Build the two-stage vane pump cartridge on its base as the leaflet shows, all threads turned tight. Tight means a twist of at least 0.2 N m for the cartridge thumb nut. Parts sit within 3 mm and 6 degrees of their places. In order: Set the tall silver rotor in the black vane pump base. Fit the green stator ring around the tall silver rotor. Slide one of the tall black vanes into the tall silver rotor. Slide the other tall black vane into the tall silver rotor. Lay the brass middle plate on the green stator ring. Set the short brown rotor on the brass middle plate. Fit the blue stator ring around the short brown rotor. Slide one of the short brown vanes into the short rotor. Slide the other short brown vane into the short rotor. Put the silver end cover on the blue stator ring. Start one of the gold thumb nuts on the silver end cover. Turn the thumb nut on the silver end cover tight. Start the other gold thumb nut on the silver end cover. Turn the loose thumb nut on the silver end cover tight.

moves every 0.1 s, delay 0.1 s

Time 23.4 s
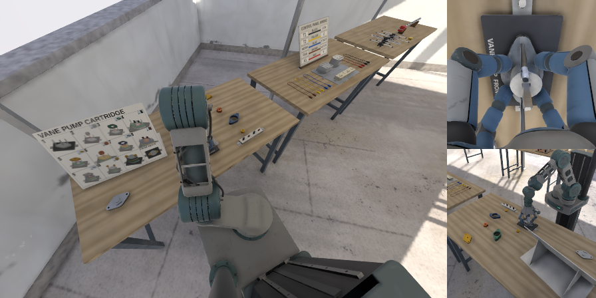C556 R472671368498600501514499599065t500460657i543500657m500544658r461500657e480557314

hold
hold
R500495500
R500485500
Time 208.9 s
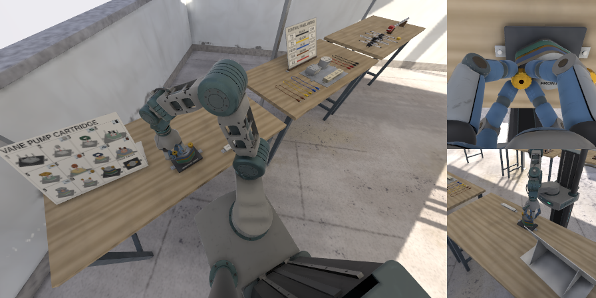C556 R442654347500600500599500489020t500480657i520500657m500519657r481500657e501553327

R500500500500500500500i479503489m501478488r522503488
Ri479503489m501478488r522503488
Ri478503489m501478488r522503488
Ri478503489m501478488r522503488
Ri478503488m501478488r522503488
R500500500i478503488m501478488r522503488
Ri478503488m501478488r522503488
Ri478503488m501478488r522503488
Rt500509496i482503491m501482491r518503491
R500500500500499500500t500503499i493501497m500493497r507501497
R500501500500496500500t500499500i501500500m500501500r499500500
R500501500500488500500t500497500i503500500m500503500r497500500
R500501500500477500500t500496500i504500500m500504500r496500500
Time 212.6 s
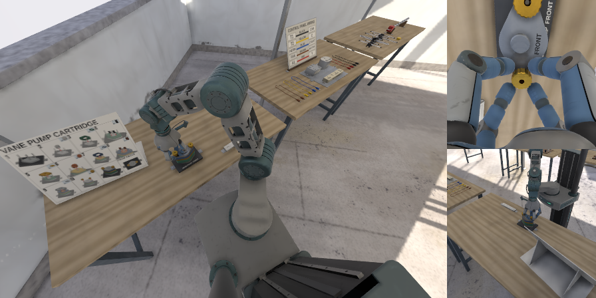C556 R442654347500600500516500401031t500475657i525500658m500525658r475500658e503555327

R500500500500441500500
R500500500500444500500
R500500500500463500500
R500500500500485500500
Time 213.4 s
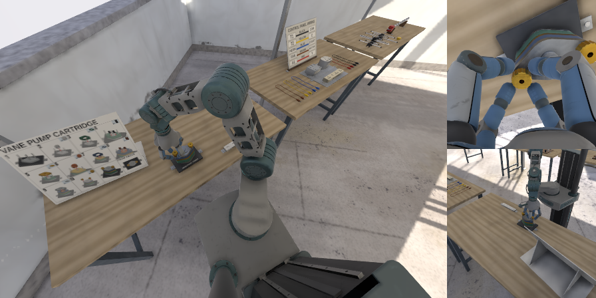C556 R441654347500600500586500449030t500475657i525500658m500525658r475500658e502555327

R500500500500505500500i495500500m500495500
R500500500500507500500t500505500i494500500m500495500r506500500
R500500500500512500500t500502499i495500498m500495498r505500498
R500500500500520500500t500507496i487500493m500487493r513500493
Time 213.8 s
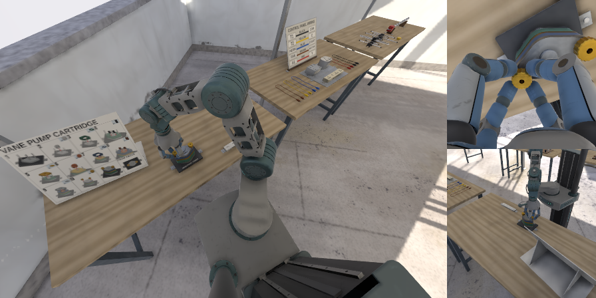C556 R441653347500600500580500440023t500479658i521500659m500521658r479500659e502555327

R500501500500534500500t500512493i480500488m500480488r520500488
R500500500500547500500t500513493i479500488m500479488r522500488
R500499500500554500500m500480489r521500489
R500499500500555500500
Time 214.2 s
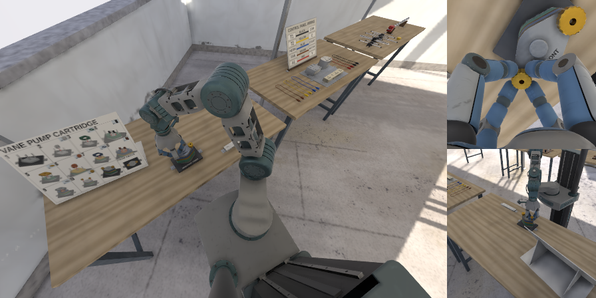C556 R442654347500600500539500408020t500480656i520500657m500520657r481500657e502555327

R500499500500555500500e503501500
R500499500500555500500
R500499500500555500500
R500499500500555500500
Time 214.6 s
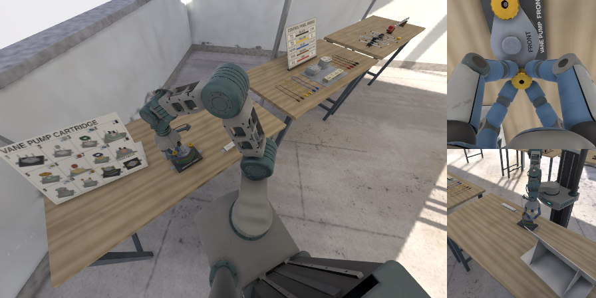C556 R441654347500600500452500412020t500480656i520500657m500520657r481500657e502555327

R500499500500555500500
R500499500500555500500
R500499500500555500500
R500499500500555500500
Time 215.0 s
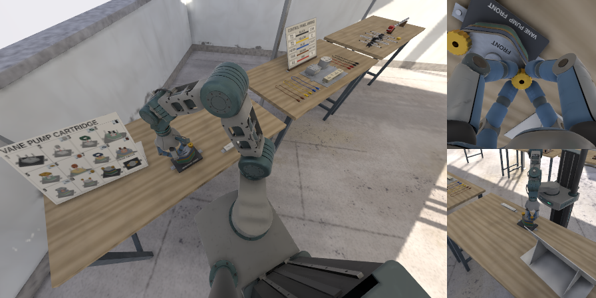C556 R442654347500600500407500464020t500480656i520500657m500520657r481500657e502555327

R500499500500555500500
R500499500500556500500
R500499500500555501500e501503501
R500499500500555501500
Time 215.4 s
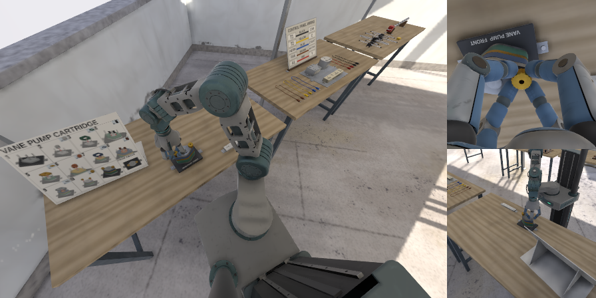C556 R442654347500600500414500551020t500480656i520500657m500520657r481500657e502554327

R500499500500555501500
R500499500499555500500
R500499500499555500500
R500499500500555500500
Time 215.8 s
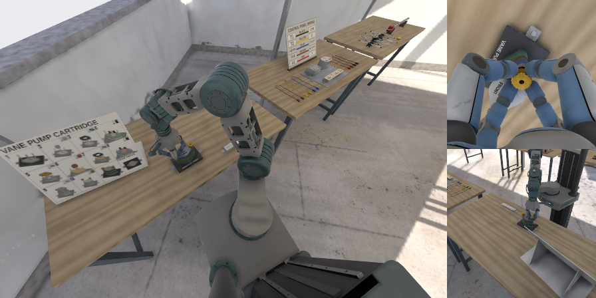C556 R442654347500600500477500597020t500480656i520500657m500520657r481500657e501554327

R500499500500555500500
R500499500500555500500
R500499500500555500500
R500499500500555500500
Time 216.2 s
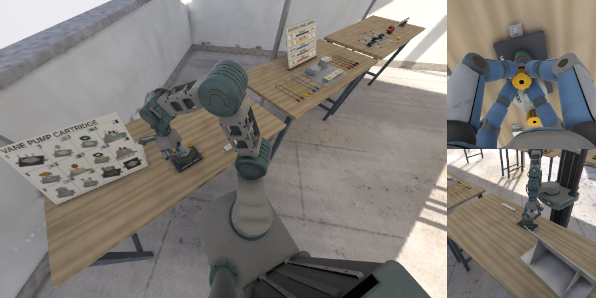C556 R442654347500600500546500589020t500480656i520500657m500520657r481500657e501554327

R500499500500556500500
R500499501500556500500
R500499501500555500500e502500500
R500499500501551500500
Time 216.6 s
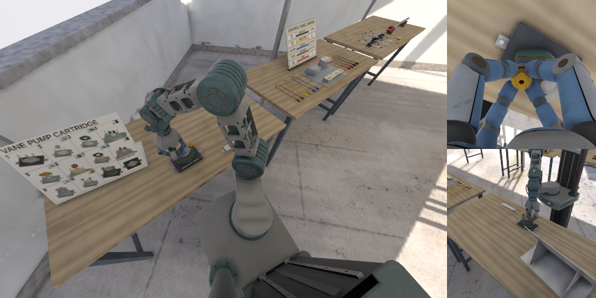C556 R442654347500600499596500528020t500480656i520500657m500520657r480500657e500553327

R500499500501533500500
hold
hold
hold
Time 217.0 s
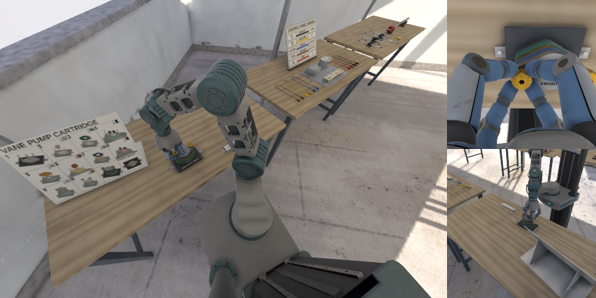C556 R442654347500600500599500490020t500480656i520500657m500520657r481500657e500553326

R500499501500499500500t500506497i489500495m500490495r511500494
R500499501500496500500t500499500i499500500m500499500r499500500
R500499500500487500500t500498500i502500500m500502500r498500500
R500499500500476500500t500496500i504500500m500504500r497500500
R500500500500461500500
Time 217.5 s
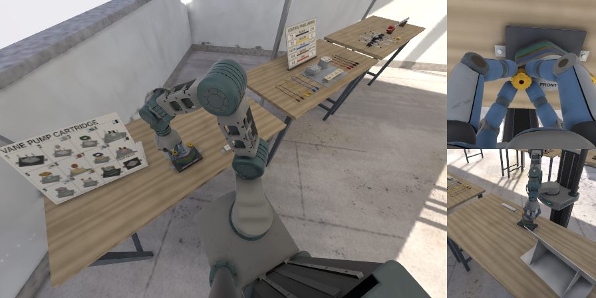C556 R441654347500600500600500503024t500478657i522500658m500522657r478500658e501553326

R501500500500448500500t500498500
R501500500500442500500t500501500
R500500500500441500500t500500501i501500500r498500500
R500500500500441500500t500499501i501500500m500501500
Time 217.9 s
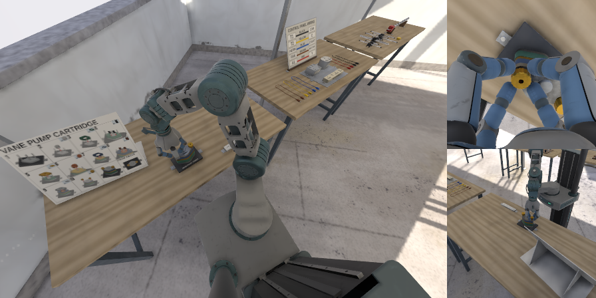C556 R442654347500600500571500570029t500477657i524500657m500524657r477500658e501553327

R500499500500441500500r498500500
R500499500500441500500i501500500
R500500500500441500500t500499500
R500500500500441500500e502504502
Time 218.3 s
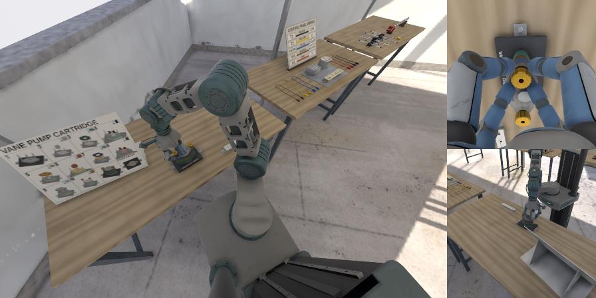C556 R441654347500600500493500600030t500475658i525500657m500525657r475500658e501553327

R500500500500441500500
R501500500500440499500
R500500500500440500500
R499500500500441500500
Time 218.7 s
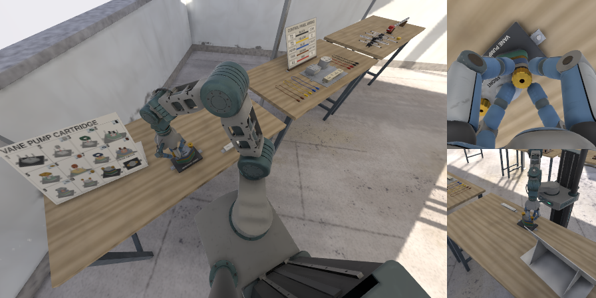C556 R442654347500600500419500559031t500475657i525500657m500525657r475500658e502554327

R501499500500441500500
R500499500501441500500
R500500500501441500500
R500500500500441500500
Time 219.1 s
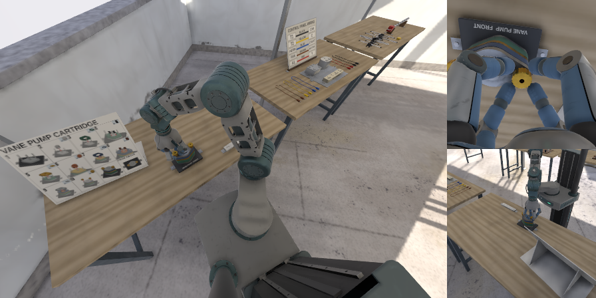C556 R442654347500600500401500488031t500475657i525500657m500525657r475500658e502554327

R500500500500441500500
R500500500500441500500
R500500500501441500500e501504500
R500499500501441500500
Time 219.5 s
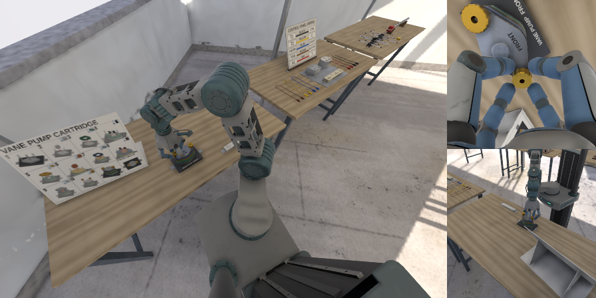C556 R442654347500600499454499411031t500475657i525500657m500525657r475500658e502555327

R500499500500441500500
R500500500500441500500
R500500500500441500500
R501499500501441500500
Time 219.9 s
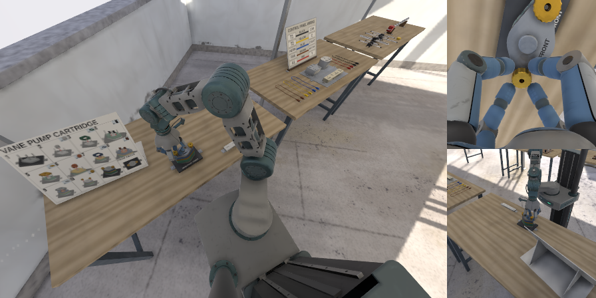C556 R442654347500600500537500407031t500475657i525500657m500525657r475500658e503555327

R500499500501444500500
R500500500500464500500
hold
hold
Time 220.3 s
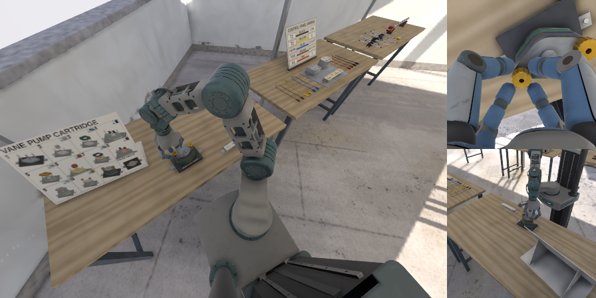C556 R442653347500600500585500447031t500475657i525500657m500525657r475500658e503555327

hold
hold
R500500500500501500500t500505500i495500500m500496500r505500500
R500500500500502500500
R500500500500504500500t500505500m500496500r505500500
